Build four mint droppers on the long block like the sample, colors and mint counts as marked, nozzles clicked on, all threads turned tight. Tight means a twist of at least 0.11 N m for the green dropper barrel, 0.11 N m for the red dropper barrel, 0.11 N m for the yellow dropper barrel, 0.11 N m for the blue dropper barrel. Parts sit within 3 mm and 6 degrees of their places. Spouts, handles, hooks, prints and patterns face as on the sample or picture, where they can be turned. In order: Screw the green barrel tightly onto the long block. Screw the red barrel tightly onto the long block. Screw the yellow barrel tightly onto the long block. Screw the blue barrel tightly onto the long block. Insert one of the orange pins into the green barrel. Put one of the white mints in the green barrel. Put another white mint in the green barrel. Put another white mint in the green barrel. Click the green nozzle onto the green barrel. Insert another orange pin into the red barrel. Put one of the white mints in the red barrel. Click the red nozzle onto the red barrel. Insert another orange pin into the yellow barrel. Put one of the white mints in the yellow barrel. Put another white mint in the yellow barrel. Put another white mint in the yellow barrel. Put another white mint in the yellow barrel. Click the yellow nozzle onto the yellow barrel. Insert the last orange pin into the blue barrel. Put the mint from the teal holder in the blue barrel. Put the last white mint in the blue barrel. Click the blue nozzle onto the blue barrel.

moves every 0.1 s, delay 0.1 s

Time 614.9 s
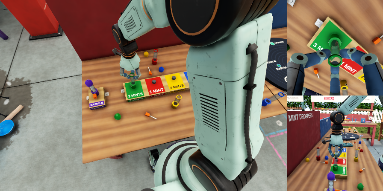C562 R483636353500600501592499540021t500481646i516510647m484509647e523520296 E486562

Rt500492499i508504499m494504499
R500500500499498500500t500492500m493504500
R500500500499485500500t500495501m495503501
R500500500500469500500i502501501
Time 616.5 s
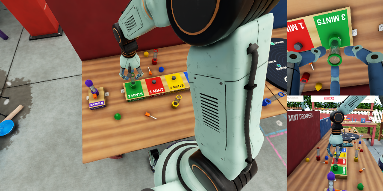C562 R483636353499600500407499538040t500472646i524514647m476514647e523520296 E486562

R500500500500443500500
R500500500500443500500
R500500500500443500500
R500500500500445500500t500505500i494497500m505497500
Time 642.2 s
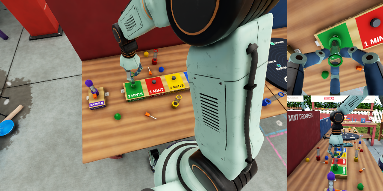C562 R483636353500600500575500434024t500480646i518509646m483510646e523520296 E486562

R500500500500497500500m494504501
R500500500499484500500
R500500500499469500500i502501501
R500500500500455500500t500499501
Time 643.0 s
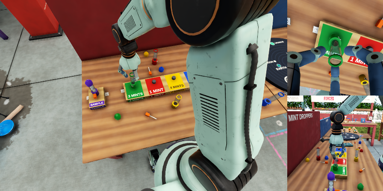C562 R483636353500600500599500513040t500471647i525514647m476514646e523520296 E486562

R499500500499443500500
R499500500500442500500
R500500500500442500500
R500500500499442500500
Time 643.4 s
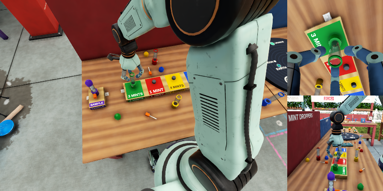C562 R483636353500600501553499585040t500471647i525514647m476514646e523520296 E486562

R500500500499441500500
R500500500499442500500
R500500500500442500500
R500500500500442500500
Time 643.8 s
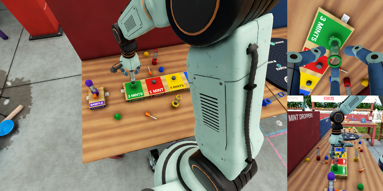C562 R483636353500600500468500595040t500471647i525514647m476514646e523520296 E486562

R500500500499441500500
R500500500499442500500
R500500500500442500500
R500500500500441500500
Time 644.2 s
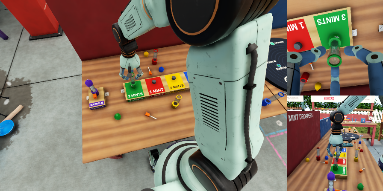C562 R483636353500600500407500536040t500472647i525514647m476514646e523520296 E486562

R500500500500442500500
R500500500500443500500
R500500500500442500500
R500500500499442500500
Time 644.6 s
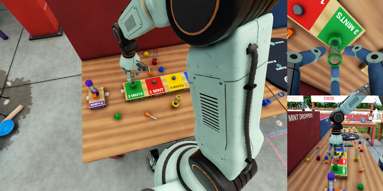C562 R483636353500600500413500451040t500472647i525514647m476514646e523520296 E486562

R500500500499443500500
R500500500500442500500
R500499500500444500500t500507500i494497500m505497500
R500499500500451500500t500513500i489494500m510494500
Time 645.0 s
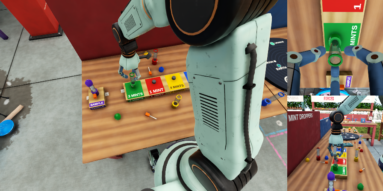C562 R483636353500600499482499402040t500472647i525514647m476514646e523520297 E486562

R500500500500460500500t500512500i489494500m510494500
R500500500500477500500t500504498i494497497m505498498
R500500500t500511493i485490490m513493492
R500501500500499500500t500519489i477485483m523488485
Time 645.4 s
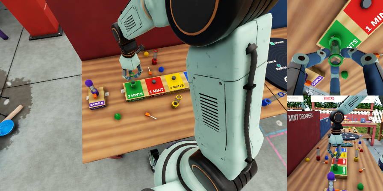C562 R483635353500600500539500408023t500481648i517511648m483509647e523520296 E486562

Rt500517491i480487487m520489488
R500499500500503500500t500515492m518490489
R500499500500515500500
R500499500500529500500
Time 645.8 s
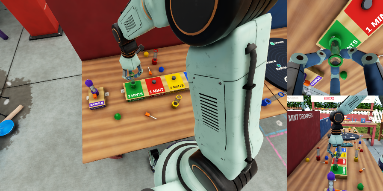C562 R483636353500600500538500408020t500482646i516510646m484509645e523520297 E486562

R500499500501542500500i481487488
R500499500501551500500t500516492i480486487m519489488
R500499500500554500500t500518491i477485485m522487486
R500499500500555500500t500521489i474484482m524486484
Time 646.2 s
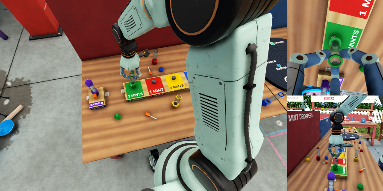C562 R483636353500600500481500402020t500482646i516509646m484509645e523520296 E486562

R500499500500554500500t500522487i473483480m526485482
R499499500501554500500
R500499500501554500500t500522488i473483481
R500499500500554500500
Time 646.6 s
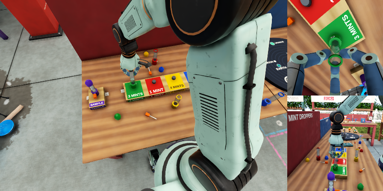C562 R483636353500600500415500448019t500482646i516509646m485508645e523520296 E486562

R499499500500554500500
R499499500500554500500
R499499500501555500500
R500499500501554500500
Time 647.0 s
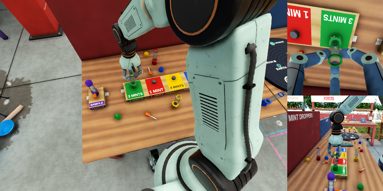C562 R483636353500600500404500527019t500482646i516509646m485508645e523520297 E486562

R499499500501555500500
R499499500500554500500
R499499500500554501500
R499499500501554500500
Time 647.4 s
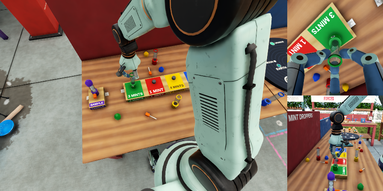C562 R483636353500600500454500589019t500482646i515509646m484508645e523520297 E486562

R499499500501554500500
R499499500501554500500
R499499500500554500500t500522487i475482481m526486482
R499499500500555500500
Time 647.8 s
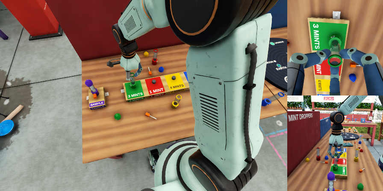C562 R483636353500600500533500594019t500482646i515509646m484508645e523520296 E486562

R499499500501554500500
R499499500501553500500t500517491i480486487m520489487
R499499500501546500500t500506498i493495497m507496497
R499499500500537500500t500499500i501500500m499500500
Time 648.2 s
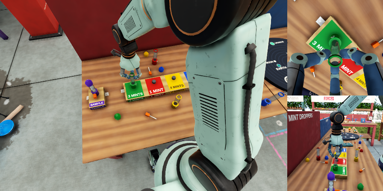C562 R483636353500600500592500540019t500482645i515509646m484509645e523520297 E486562

R500499500500521500500t500497500i502501500m498501500
R500500500500507500500t500495500i504502500m496502500
Rt500491500i507504500m493504500
R500500500500498500500t500493500i506503500
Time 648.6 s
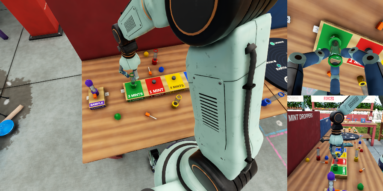C562 R483636353500600500600500506026t500479646i518511646m481510646e523520297 E486562

R500500500500487500500
R500500500500475500500
R500500500500464500500
R500500500500458500500t500504501i495497501m504498501
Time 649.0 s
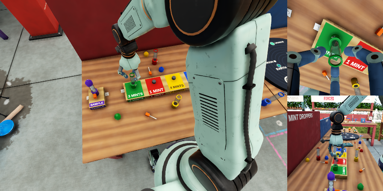C562 R483636353500600500597500525040t500472646i524514646m475514646e523520297 E486562

R500500500500461500500t500510501i490494501m509495501
R500500500500469500500t500511500i489494500m510495500
R500500500500482500500t500503499i495497498m504498498
Rt500509495i487492492m513493493
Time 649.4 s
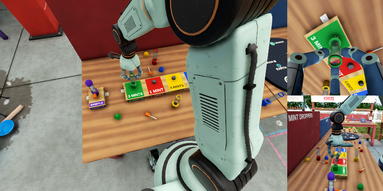C562 R483636353500600501569499573024t500481647i517510648m482510647e523520296 E486562

Rt500518490i477486484m524487485
Rt500523488i471483479m530484480
hold
Rm528484481
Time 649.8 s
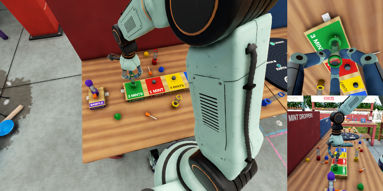C562 R483636353500600501565499576019t500483645i515509646m484509646e523520296 E486562

R500498500
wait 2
R500498500500512500500
R500498500500524500500
R500498500500528500500
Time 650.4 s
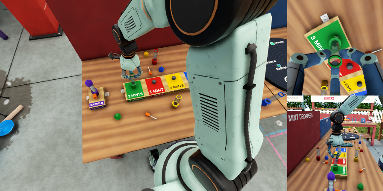C562 R483636353500600500574500567019t500483645i515509646m484509646e523520296 E486562

R500498500500527500500
R500498500500526500500
R500498500500524500500
R500498500500523500500
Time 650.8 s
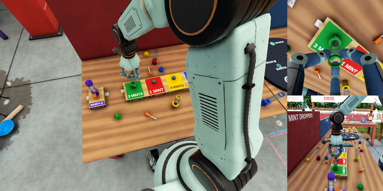C562 R483636353500600500594500533019t500483645i515508646m484510646e523520297 E486562

R499498500501523500500
R499498500501523500500
R500498500500523500500
R500498500500523500500i469486479m525480481
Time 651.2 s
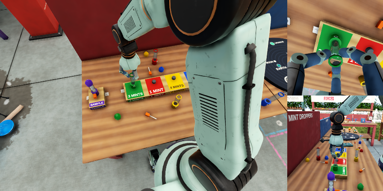C562 R483636353500600500600500499019t500483645i517507646m486511645e523520297 E486562

R499498500500523500500
R500498500500523500500i468488479m523479481
R500498501500522500500
R500498501500517500500i466491479m521477482
